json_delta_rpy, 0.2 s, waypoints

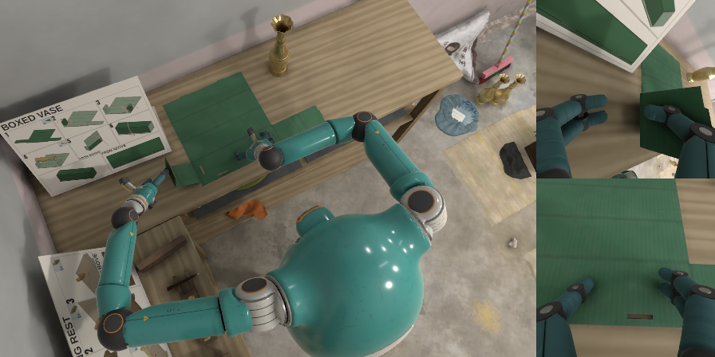R 522 18 22, 58 0 -81, 8 -100 6, 91, tips 0 -54 145, 12 53 147, -12 55 146. L 539 344 73, 57 -50 -65, -1 -80 60, 45, tips 0 31 129, 12 -30 131, -12 -30 131. Base. Camera 33 247 1325, 26 -16 -95, -47 -88 3

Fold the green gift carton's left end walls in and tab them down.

{"right": {"position": {"x": -0.2, "y": -1.4, "z": -10.8}, "rotation": {"roll": -1.1, "pitch": 0.6, "yaw": 0.0}, "thumb": {"thumb_x": 0.0, "thumb_y": -0.6, "thumb_z": 0.4}, "index": {"index_x": 0.0, "index_y": -0.4, "index_z": -0.1}, "middle": {"middle_x": 0.0, "middle_y": -2.2, "middle_z": 0.6}}, "left": {"position": {"x": 1.4, "y": -38.5, "z": 4.3}, "rotation": {"roll": -3.5, "pitch": 0.1, "yaw": 0.5}, "grip": 0.36, "thumb": {"thumb_x": 0.0, "thumb_y": -0.2, "thumb_z": 0.1}, "index": {"index_x": 0.0, "index_y": 0.1, "index_z": 0.1}, "middle": {"middle_x": 0.0, "middle_y": -0.3, "middle_z": -0.6}}, "base": {"forward": -0.1, "left": 0.0, "turn_left": 0.0}}
